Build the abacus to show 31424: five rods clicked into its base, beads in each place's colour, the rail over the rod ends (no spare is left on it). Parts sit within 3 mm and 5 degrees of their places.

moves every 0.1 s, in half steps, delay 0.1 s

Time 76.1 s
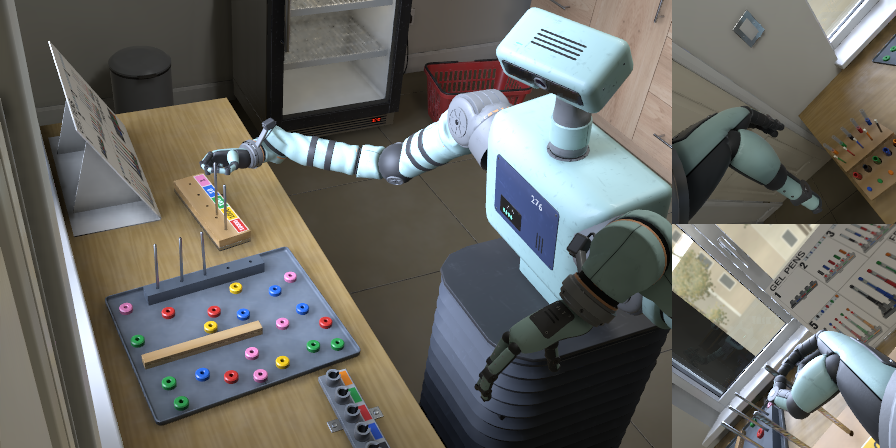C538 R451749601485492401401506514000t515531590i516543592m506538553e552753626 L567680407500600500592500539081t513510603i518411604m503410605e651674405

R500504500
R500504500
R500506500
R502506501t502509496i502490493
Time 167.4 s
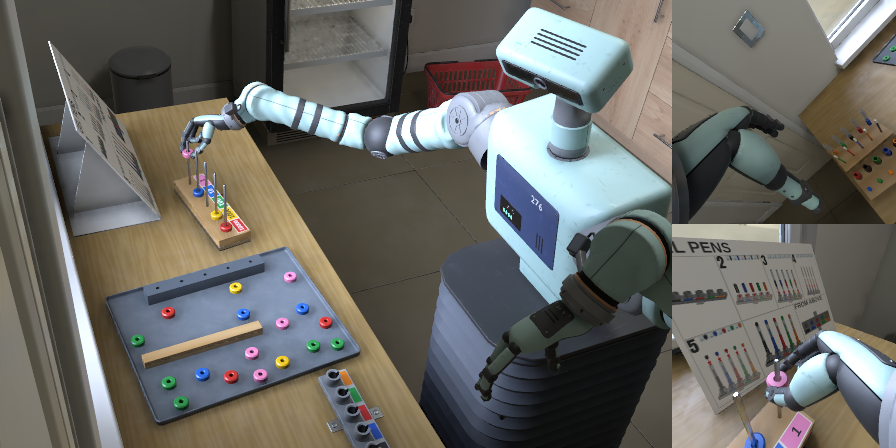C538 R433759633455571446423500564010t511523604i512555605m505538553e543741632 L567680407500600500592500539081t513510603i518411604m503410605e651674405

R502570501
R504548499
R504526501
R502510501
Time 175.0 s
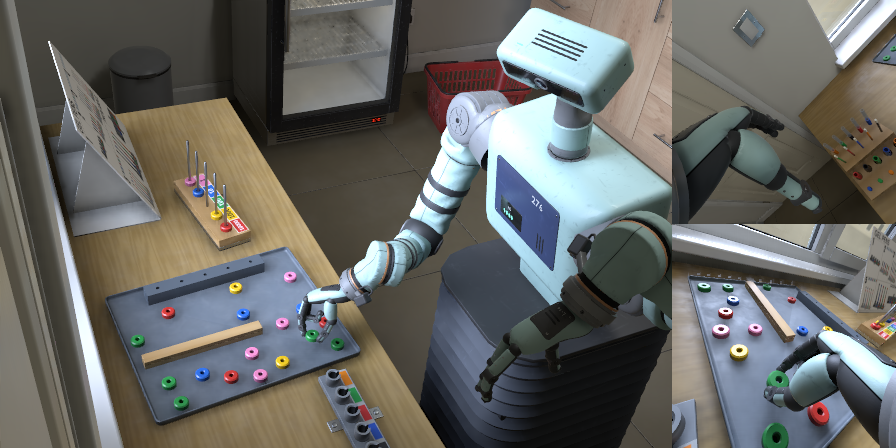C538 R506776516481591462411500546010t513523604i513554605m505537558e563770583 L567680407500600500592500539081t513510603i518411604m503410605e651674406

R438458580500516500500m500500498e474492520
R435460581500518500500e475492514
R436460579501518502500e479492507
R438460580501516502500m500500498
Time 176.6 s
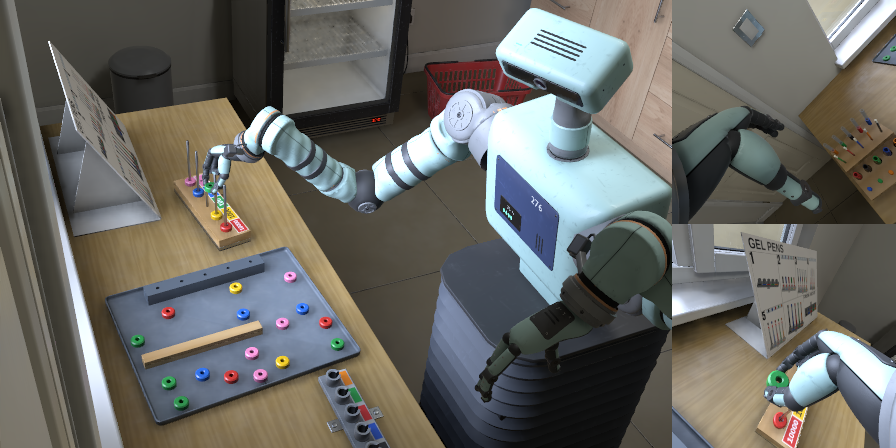C538 R450743586466591475442501582010t513523604i513554605m505537553e532752599 L567680407500600500592500539081t513510603i518411604m503410605e651675405

R483500605499518502500e502480552
R493506591499516502500e510488546
R499508568502512501500e511494534
R503506540502508501500
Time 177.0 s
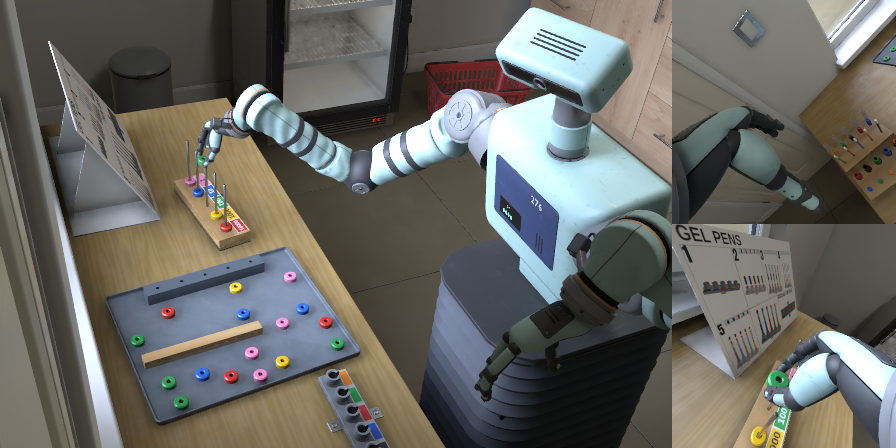C538 R445743607463590479453501588010t513523604i513554605m505537553e532747610 L567680407500600500592500539081t513510603i518411604m503410605e651675405

R502502515
hold
hold
hold
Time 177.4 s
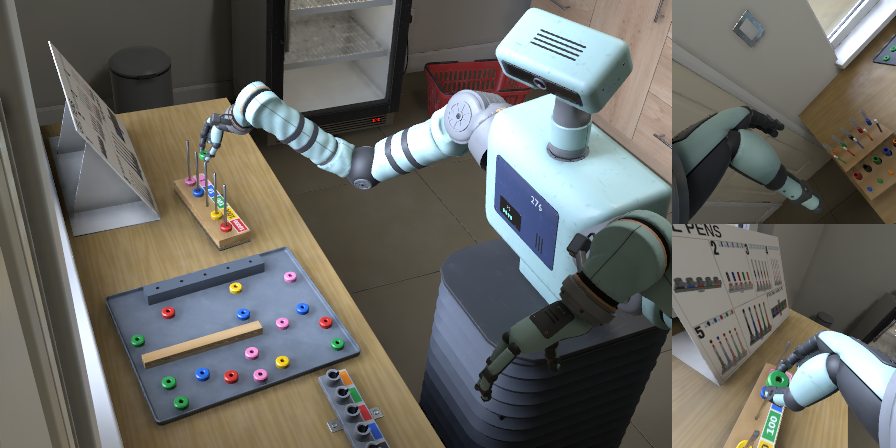C538 R445744613462591481456500590010t513523604i513554605m505537553e533747612 L567680407500600500592500539081t513510603i518411604m503410605e651675405

hold
R502504499
R501512498
R501516498
R502522501
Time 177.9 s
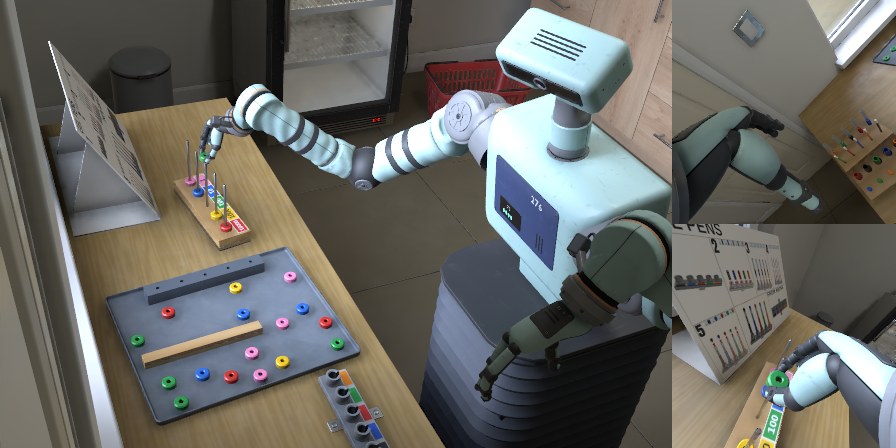C538 R445745612462591481456500590010t513523604i513554605m505537553e533748612 L567680407500600500592500539081t513510603i518411604m503410605e651675405

R502538501
R502554501
R502568501e527512516
R502578501
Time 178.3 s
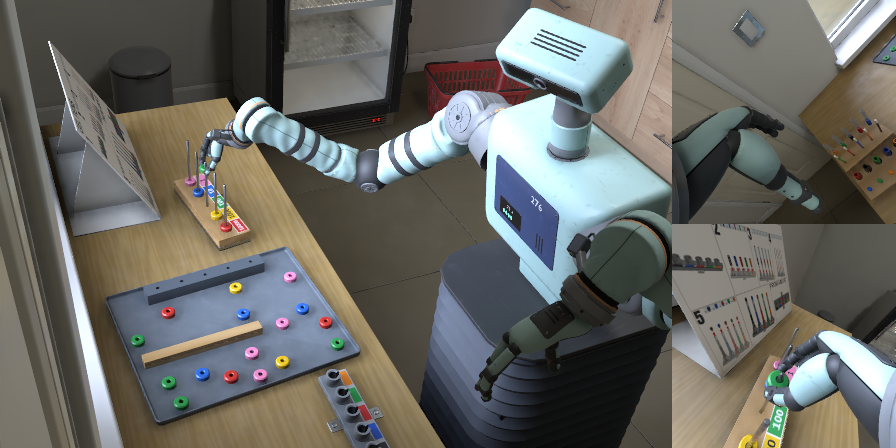C538 R445754612462591482456500590010t513523604i513555605m505537553e537750613 L567680407500600500592500539081t513510603i518411604m503410605e651675405

R502578501
R502568501
R502548501
R502528501
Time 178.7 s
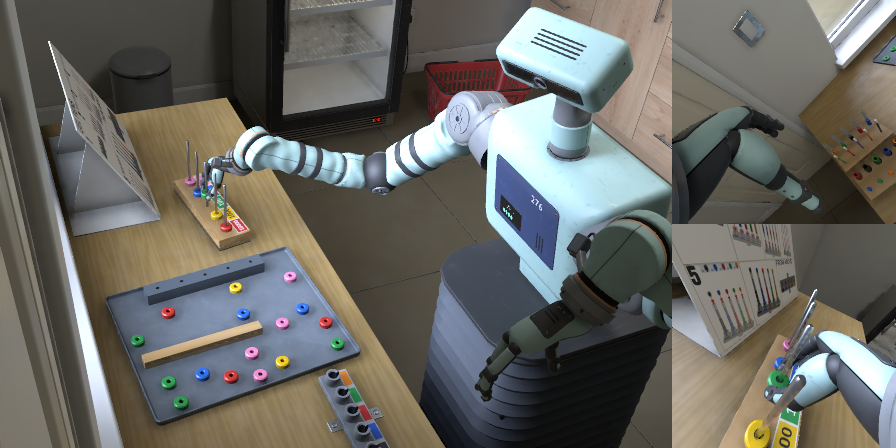C538 R445769612462591482456500590010t513523604i513555605m505537553e542753615 L567680407500600500592500539081t513510603i518411604m503410605e651674405

R502510501
hold
hold
R502498501t501509498i501490498m500501500
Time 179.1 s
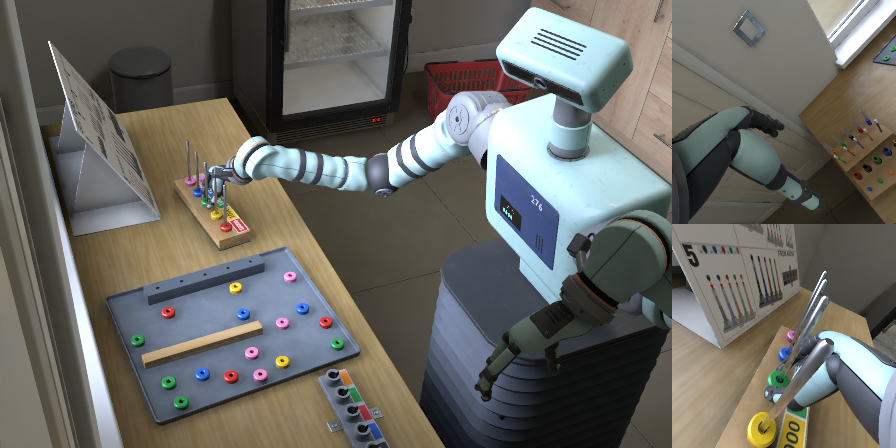C538 R445775612462591482456500590010t513523604i513555605m505537553e543754615 L567680407500600500592500539081t513510603i518411604m503410605e651674405

Rt500503499i500497499
R502500501t500499500i500501500m500499500
R505500504t500499500m500499500
R521494512t500498500i500501500
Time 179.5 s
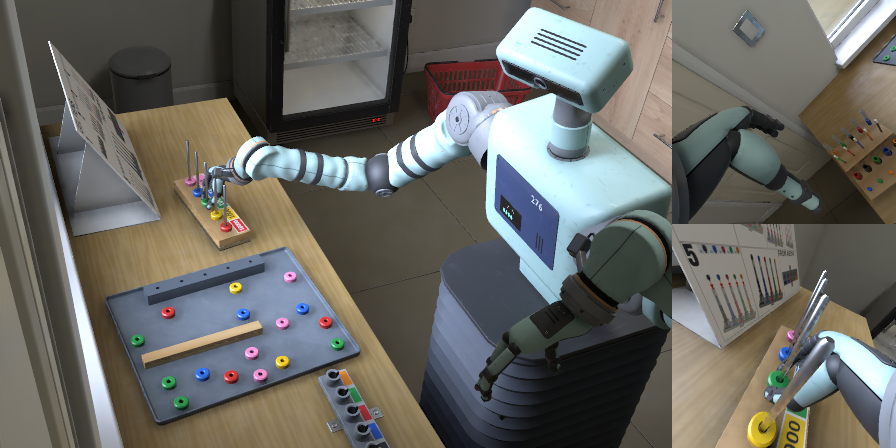C538 R445775612462591481456500590011t512522604i513556605m505537553e543754615 L567680407500600500592500539081t513510603i518411604m503410605e651674405

R545484519500498500500t500498500i500502500e534508526
R566464510496492505500t500496500i500504500
R576450495493484509500i500504500m500500504
R568460457491482510500i500503500m500500505
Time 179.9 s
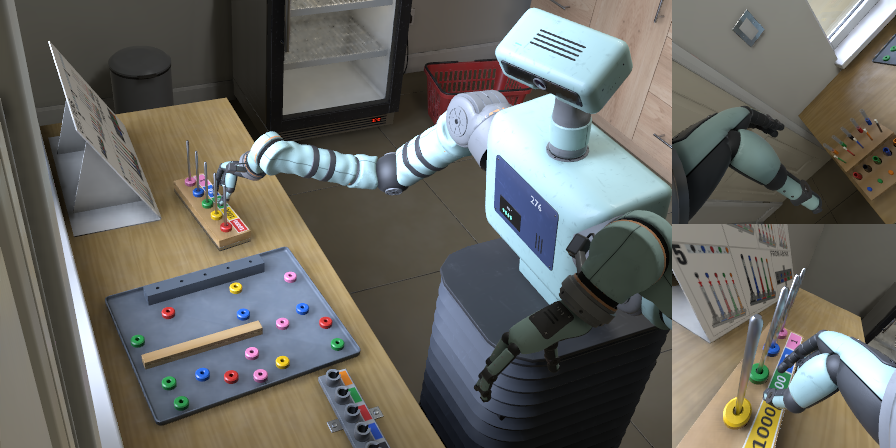C538 R454772614461590480454500589015t512520604i513559605m505536553e551756620 L567680407500600500592500539081t513510603i518411604m503410605e651675405

R552478421491482510500m500500507e538522490
R541490401491482508500i500501500m500500505e527522479
R537496398491482508500m500500504e520522473
R535500398491484508500e519522470
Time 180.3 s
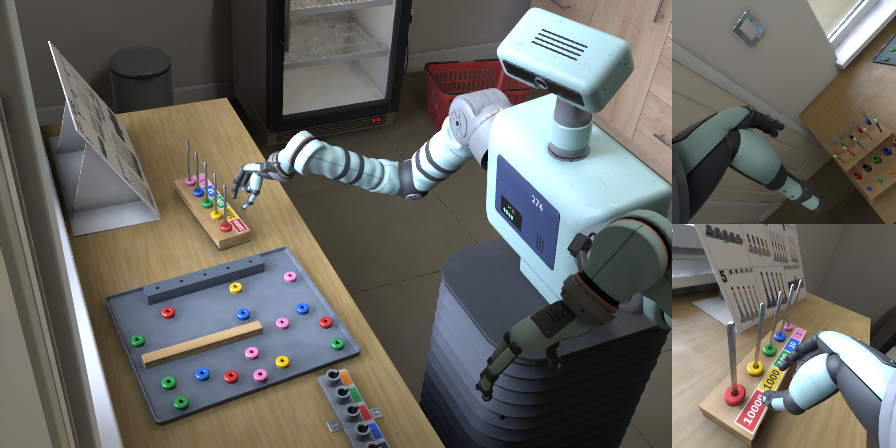C538 R466766599458585469443501582019t512517604i513562605m505536560e561760620 L567680407500600500592500539081t513510603i518411604m503410605e651674406

R534502395491484510500e518520468
R530506394489482509500e515518469
R528510396490482507500e513516470
R523514398491482510500e509514469
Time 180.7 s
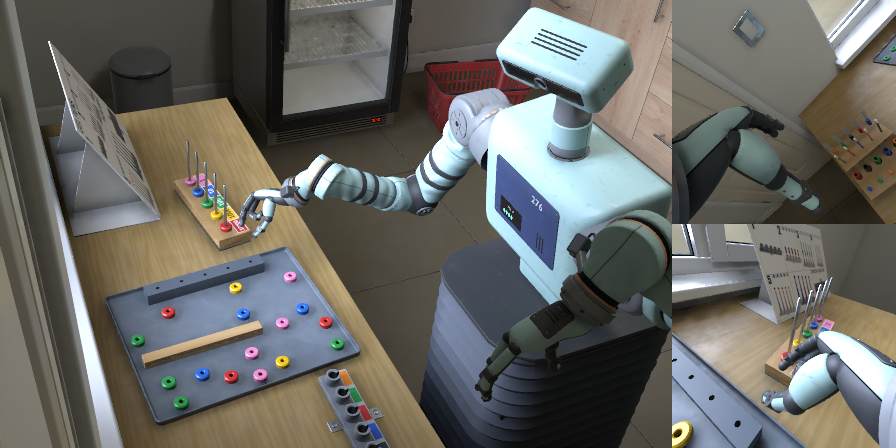C538 R473767576456580459433502574019t512517604i513562605m505536562e565765613 L567680407500600500592500539081t513510603i518411604m503410605e651674406

R521518398491482510500e506512471
R518522399491482508500e502510471
R517522405491484508500e497508472
R513518427493488509500e498504479
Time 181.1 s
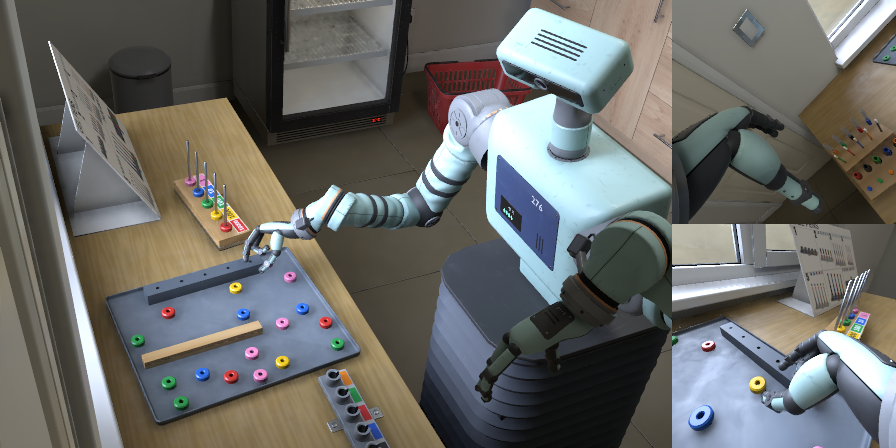C538 R477771553457574449424501565019t512517604i513562605m505536562e566768606 L567680407500600500592500539081t513510603i518411604m503410605e651674406

R507512452495492505500e498502487
R504504478
hold
R501498502500498500500
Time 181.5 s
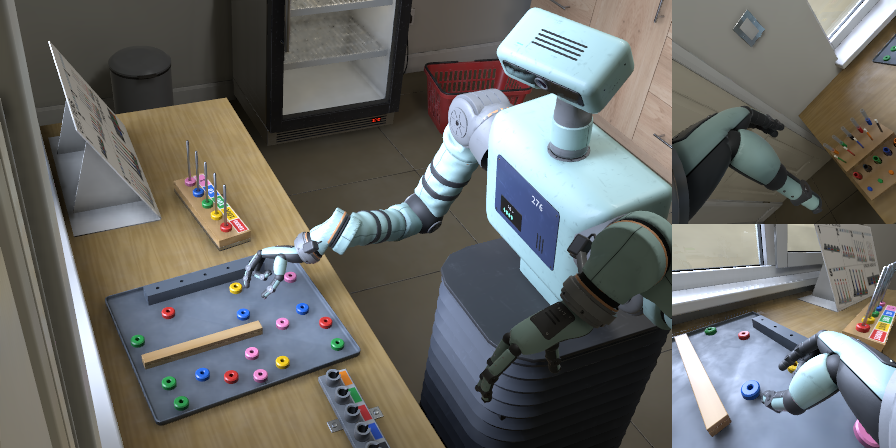C538 R479774541458571444420500560019t512517604i513562605m505536562e566769602 L567680407500600500592500539081t513510603i518411604m503410605e651674405

hold
R498498499
R489506487
R482516474
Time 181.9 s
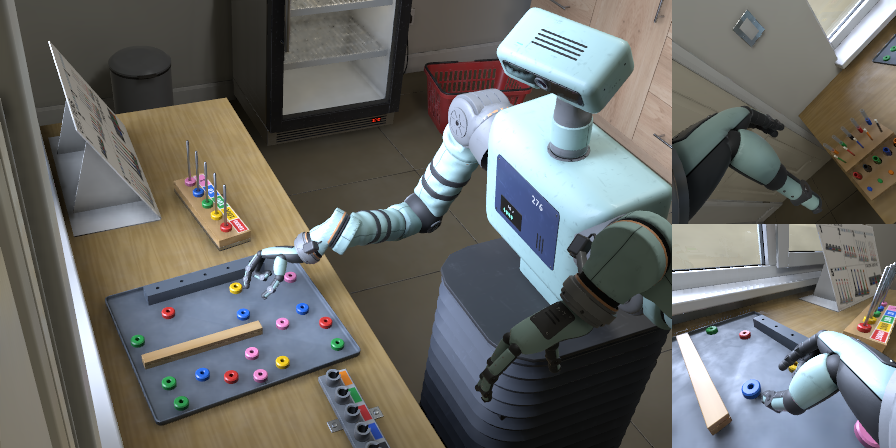C538 R479775541458571443420500559019t512517604i513562605m505536562e566768602 L567680407500600500592500539081t513510603i518411604m503410605e651674405

R480522469
R479526471
R487524482
R494520492
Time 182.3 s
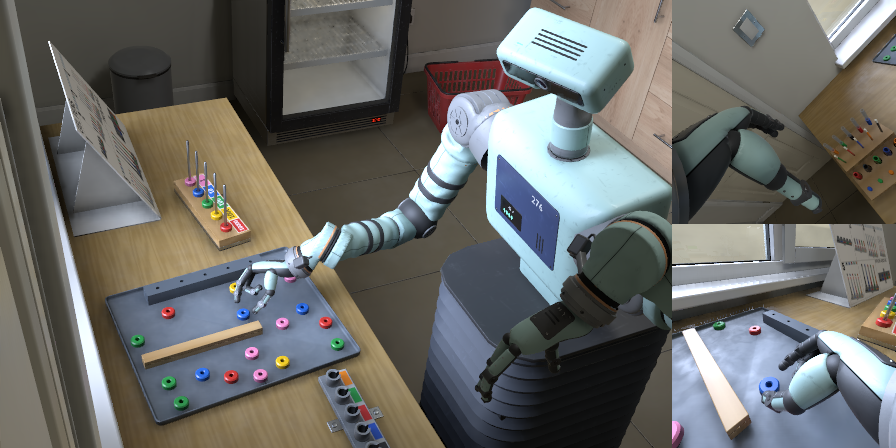C538 R474780534458571443420500559019t512517604i513562605m505536562e562768597 L567680407500600500592500539081t513510603i518411604m503410605e651674406

R499510498
hold
hold
Rt500499501
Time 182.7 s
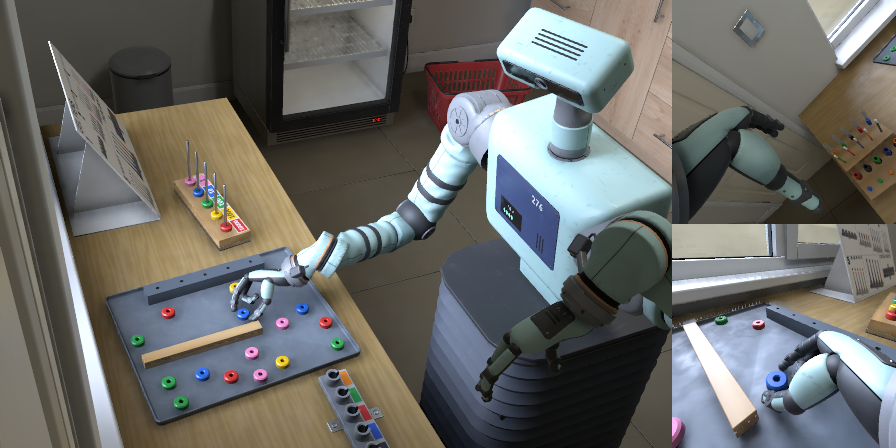C538 R473783533458571443420500559019t513517604i513562605m505536562e562769596 L567680407500600500592500539081t513510603i518411604m503410605e651674405

Rt500502501i500497500
Rt500507500i500492500
Rt500502500i500497500
Rt500508498i501493498m500500499
Rt501513497i502489497m500500497
Rt500508498i501493498
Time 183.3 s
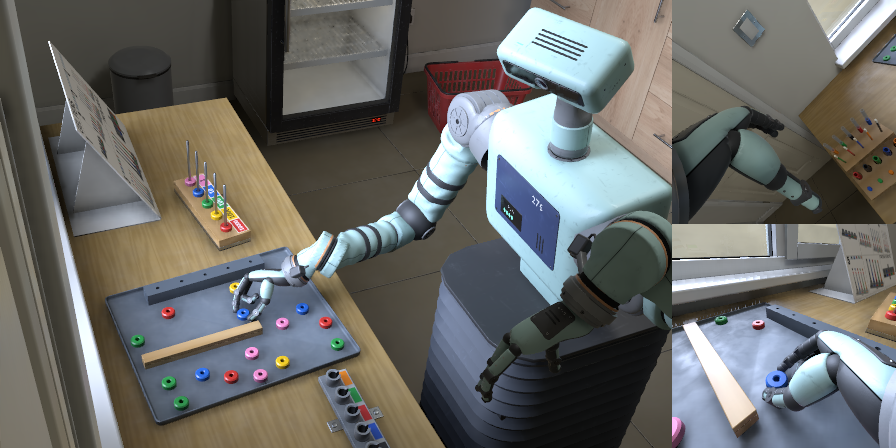C538 R473783533458571443420500559014t513520605i513557605m505536562e562769596 L567680407500600500592500539081t513510603i518411604m503410605e651674405

R501494502t500505499i500495499m500500497
R501476504m500500497e491498502
R496454507e485496500
R483436524499504502500m500500498e480494498
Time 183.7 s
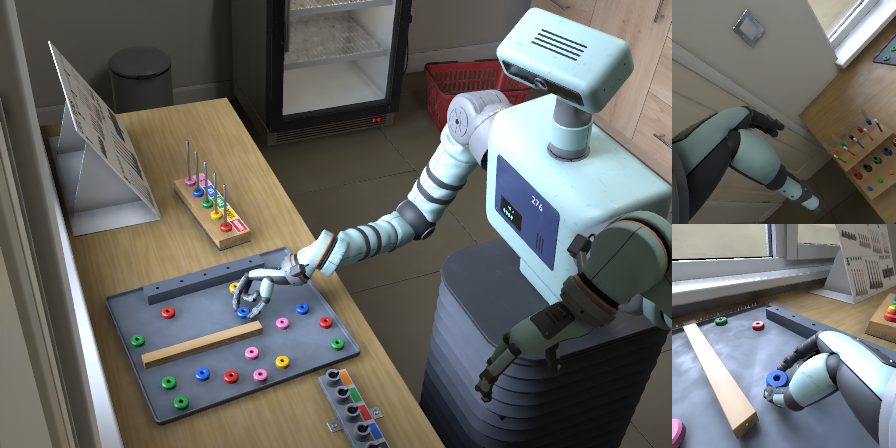C538 R473781533458571443420500559011t513522604i513556605m505536558e561768596 L567680407500600500592500539081t513510603i518411604m503410605e651674405

R468428545499506502500e472490504
R460430561500506500500e466486511
R457436571500508500500m500501499e466484517
R459442578500508500500e468482524
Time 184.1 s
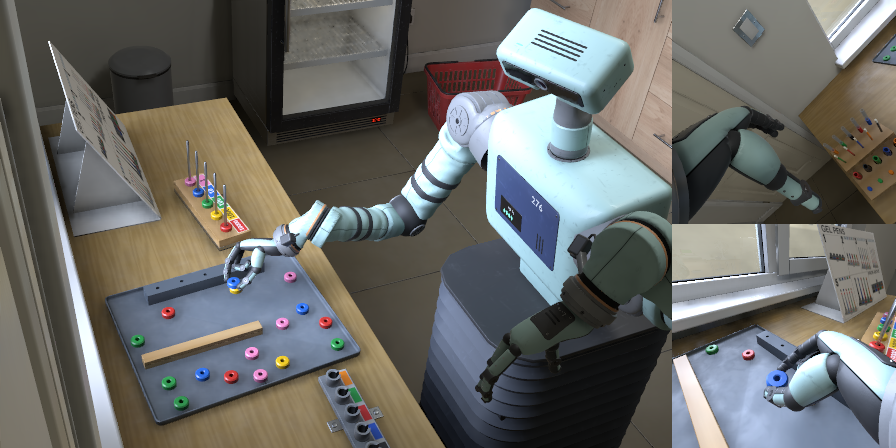C538 R467767541456571445422500562011t513522604i513556605m505536556e556766597 L567680407500600500592500539081t513510603i518411604m503410605e651675405

R461448585500508500500e472480532
R464454590500508500500e479478538
R465460592500508500500e482478541
R465464592499508502500e484476543
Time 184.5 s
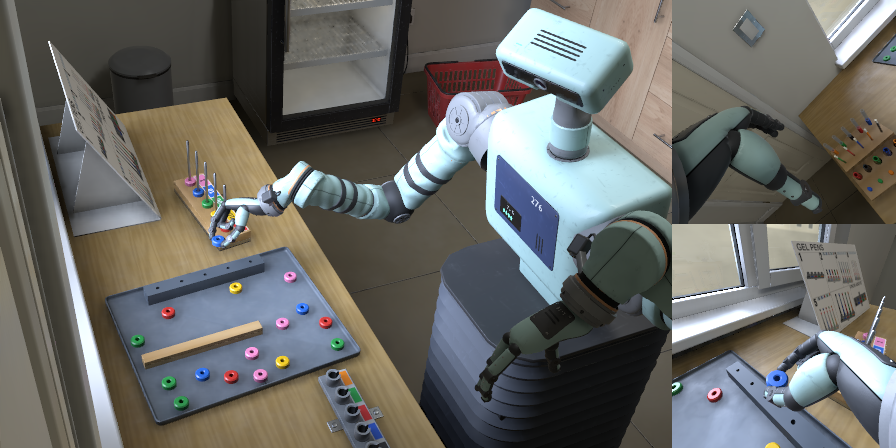C538 R458756559453571447425500567012t513522604i513556605m505537555e550762604 L567680407500600500592500539081t513510603i518411604m503410605e651674405

R467466595499508502500e484476541
R467466595500508500500e484472541
R467464595500508500500e483470539
R467464593502508501500e483468537
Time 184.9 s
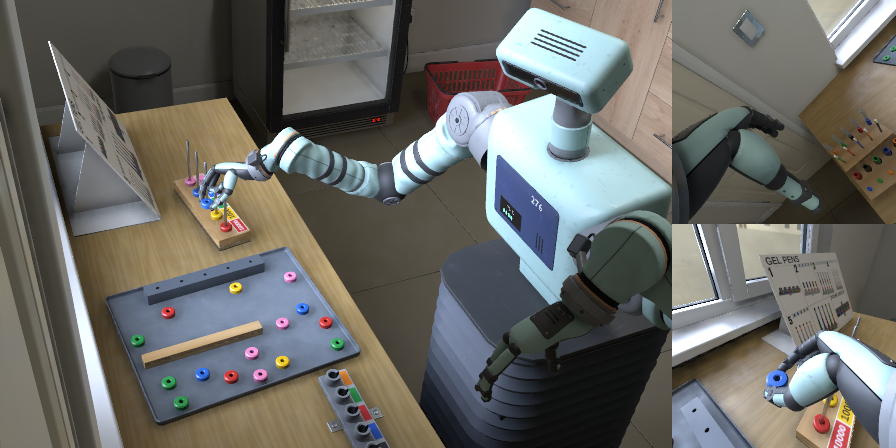C538 R450749580450570449429500571012t513522604i513556605m505537555e546757614 L567680407500600500592500539081t513510603i518411604m503410605e651675405

R469468593502508501500e486468535
R472474598500510500500e490470535
R476482599500510500500e496474534
R482494599501508502500t501507499i501494499m500500499e503478534
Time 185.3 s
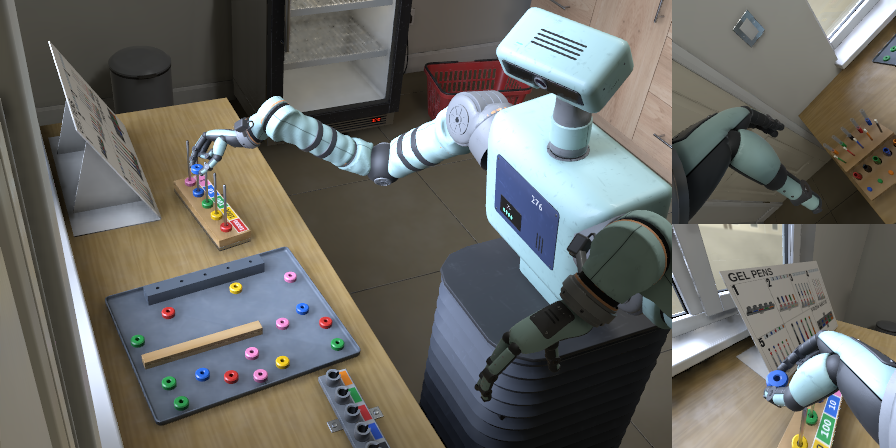C538 R444743598448571452433500574012t513522604i513556605m505537555e544750622 L567680407500600500592500539081t513510603i518411604m503410605e651674405

R487504596501508502500t501508498i501492498
R494508573500506500500t501509498i501491498m500500498
R499508548500506500500t501510497i502490497
R500504523t501511497i502489497
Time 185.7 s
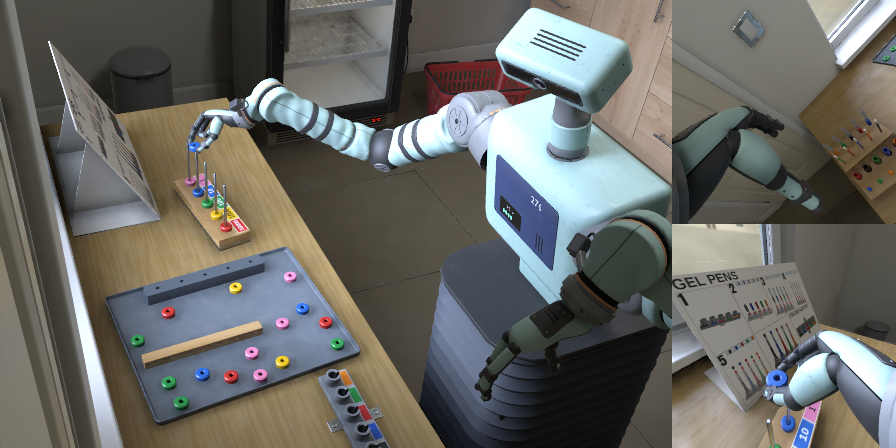C538 R439743620445571455437500578011t513523604i513556605m506537554e545746629 L567680407500600500592500539081t513510603i518411604m503410605e651675405

hold
Ri501489497m500501499
hold
hold
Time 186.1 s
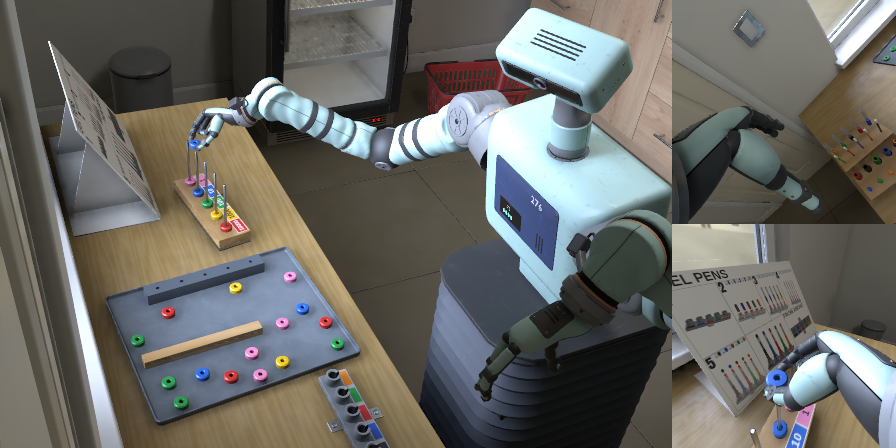C538 R439744623444571456439500579011t513523604i513556605m506537553e546745630 L567680407500600500592500539081t513510603i518411604m503410605e651675405

hold
hold
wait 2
R504500499504500499500
R505506497511500499500
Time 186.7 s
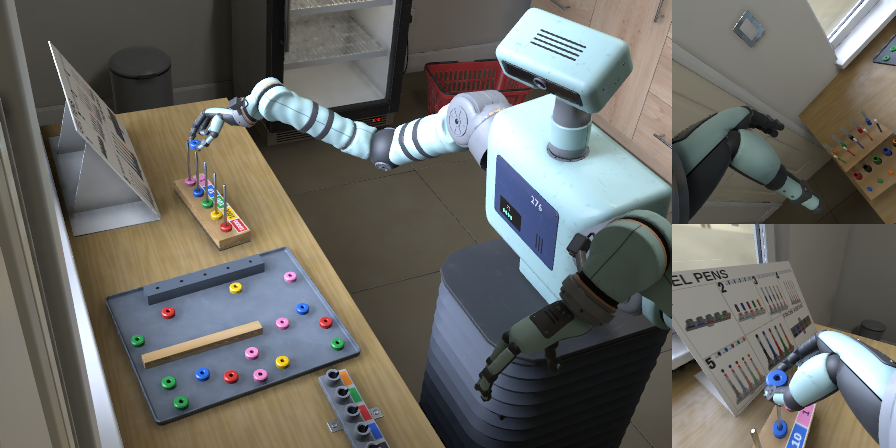C538 R439744623444571457439500579011t513523604i513556605m505538552e546746629 L567680407500600500592500539081t513510603i518411604m503410605e651675405

R503512497509500498500
R502518499
R502528501
R502538501
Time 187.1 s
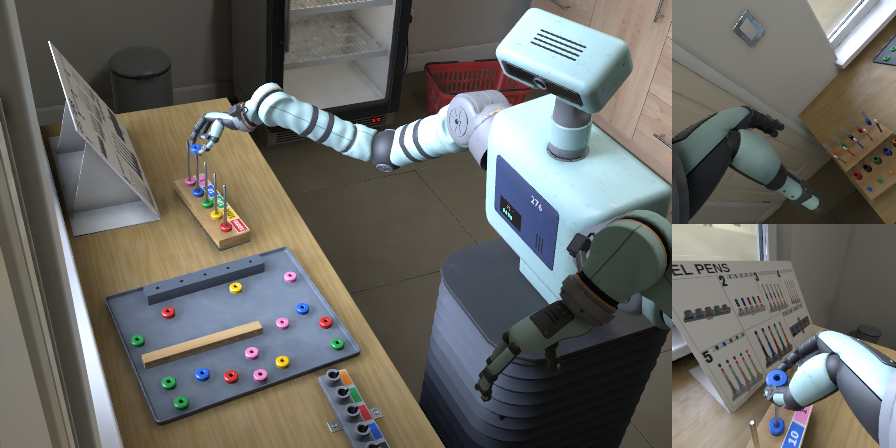C538 R439747623445573460439496579011t513523604i513556605m505538552e546746629 L567680407500600500592500539081t513510603i518411604m503410605e651675405

R502558501
R502574501
R502576501
R502568501
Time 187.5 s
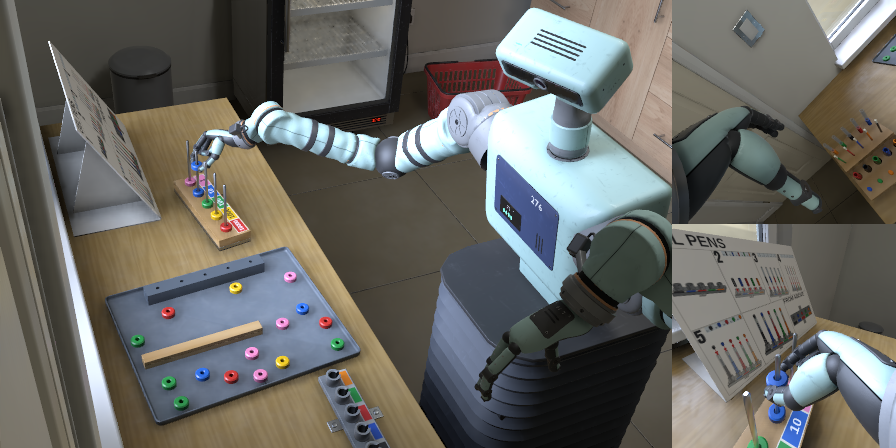C538 R439760623445573460438497579011t513523604i513556605m505538552e550750627 L567680407500600500592500539081t513510603i518411604m503410605e651675405

R502550501
R502528501
R502510501500500500500
R502500501
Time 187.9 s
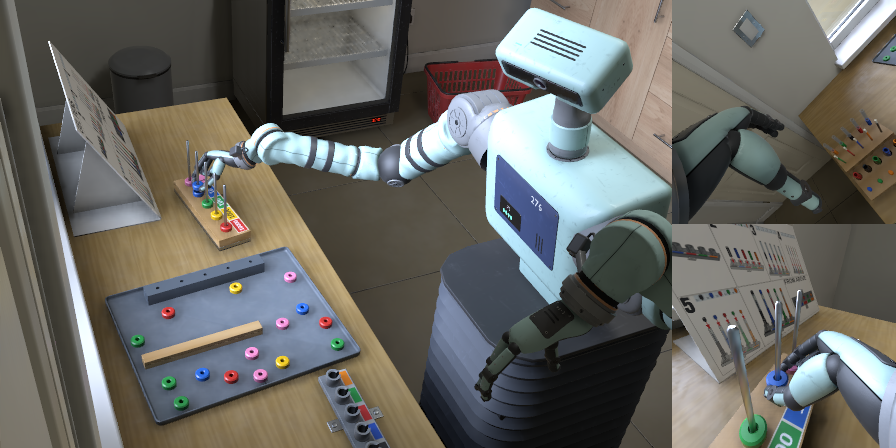C538 R439772623445573460438496579011t513523604i513556605m505538552e552753625 L567680407500600500592500539081t513510603i518411604m503410605e651675405

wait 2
R502498501t501506499i501494499
Rt500499500i500499500
R502500501i500501500
R505498504t500498500i500501500
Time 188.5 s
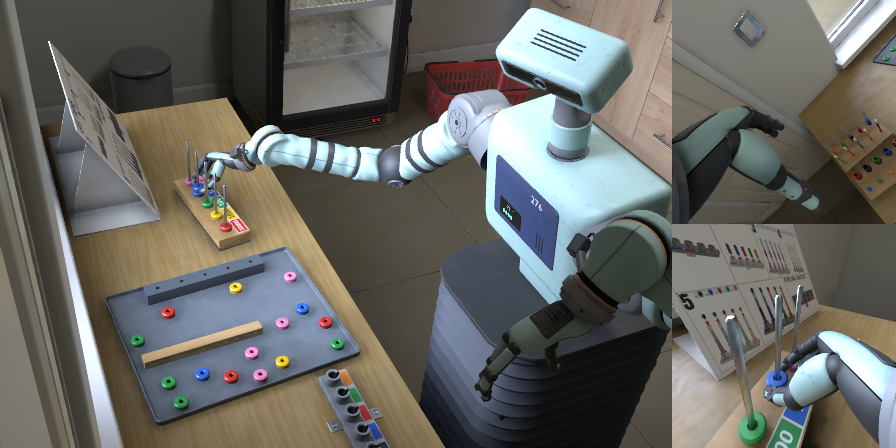C538 R439773623445573460438496579013t513522604i513557605m505538552e552754624 L567680407500600500592500539081t513510603i518411604m503410605e651675405

R521494512t500498500i500502500
R541488518t500497500i500503500e534498526
R563478499500496500500t500497500
R579470471498494499500t500497500i500502500m500499504
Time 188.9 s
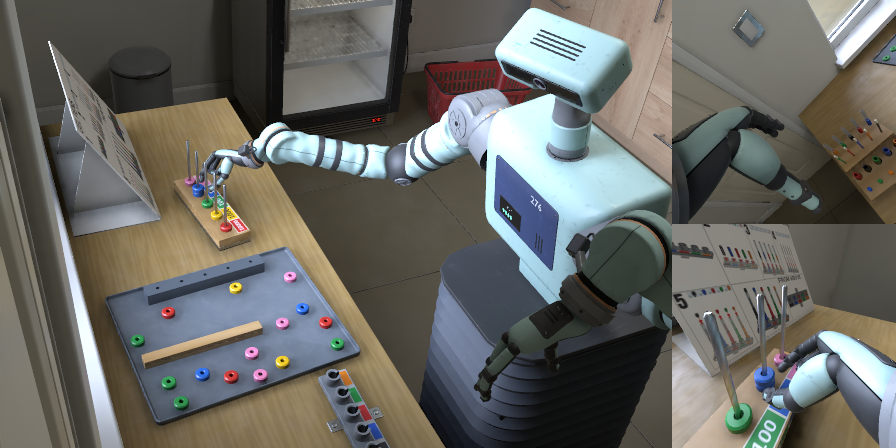C538 R445771625445574460438496579016t513520604i513559605m505538552e556754627 L567680407500600500592500539081t513510603i518411604m503410605e651675405

R582472444498492499500i500502500m500498506
R575480428498490499500t500498500m500499507
R563492416498490499500m500500506
R555500410496492501500
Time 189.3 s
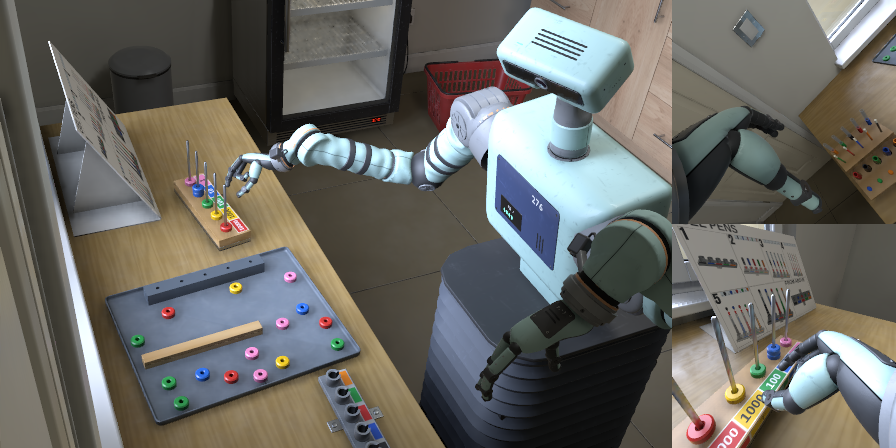C538 R462767612447573457434497575019t513517604i513562605m505537559e569758628 L567680407500600500592500539081t513510603i518411604m503410605e651674406

R549506408496492499500e529526463
R546508405498492499500m500500501e524524461
R546508405498492499500
R546508403498490499500
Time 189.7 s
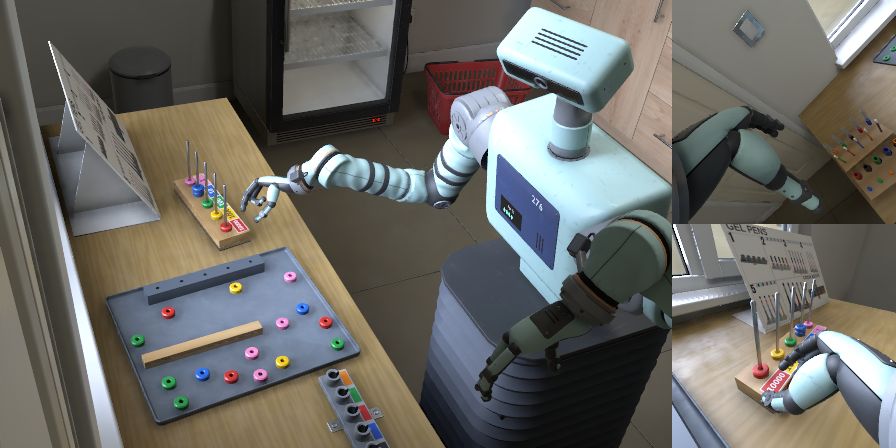C538 R473768591450573453430498571020t513517604i513562605m506537562e576764620 L567680407500600500592500539081t513510603i518411604m503410605e651674406

R546508405498490501500
R545508407498492501500e524520451
R545508407496492499500e522516452
R545508407496492499500e514510465
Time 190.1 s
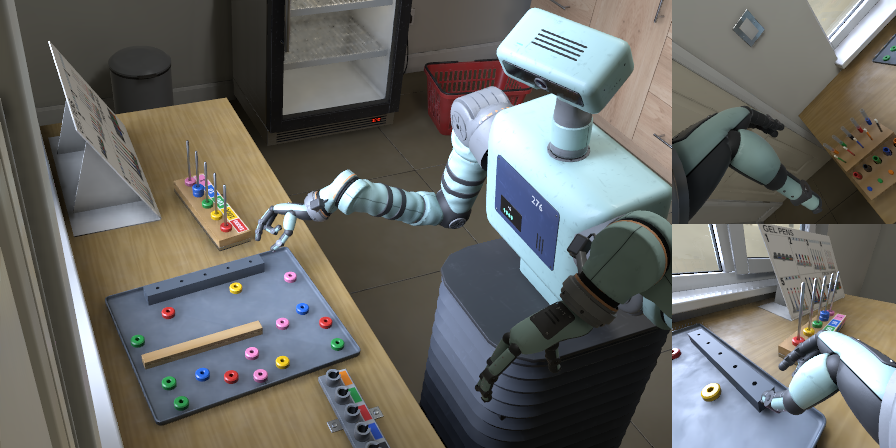C538 R481770573452572450426498568020t513517604i513562605m506537562e582769608 L567680407500600500592500539081t513510603i518411604m503410605e651674406

R545508407498492499500e505504481
R545510407498490499500e496502491
R545508409498490499500e494504484
R541508416498492499500e488504484
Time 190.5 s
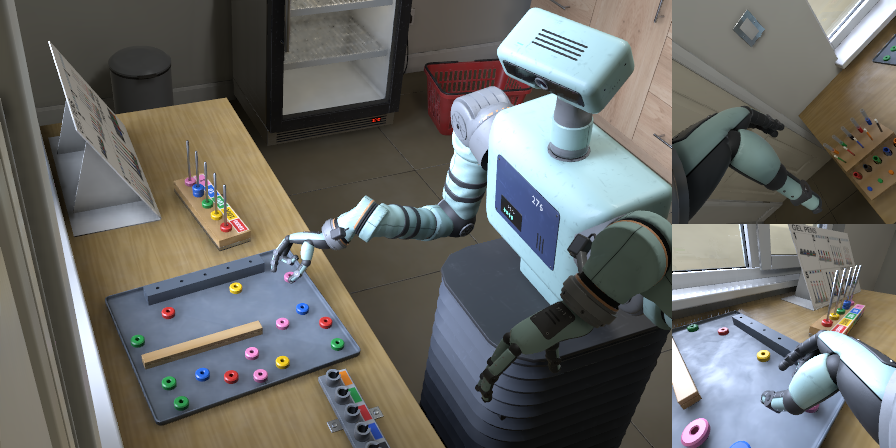C538 R493773549455571446422499563020t513517604i513562605m506537562e584771603 L567680407500600500592500539081t513510603i518411604m503410605e651674406

R531506434498494499500e487502486
R523504457498496499500e487502494
R512500480
R503498497
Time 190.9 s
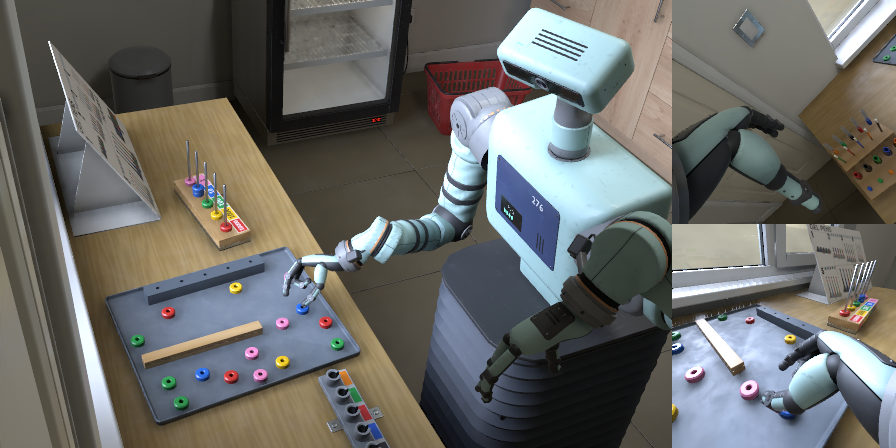C538 R498774536457571444420499560020t513517604i513562605m506537562e582771599 L567680407500600500592500539081t513510603i518411604m503410605e651674406

R501498502498498499500
R501498502
hold
hold
hold
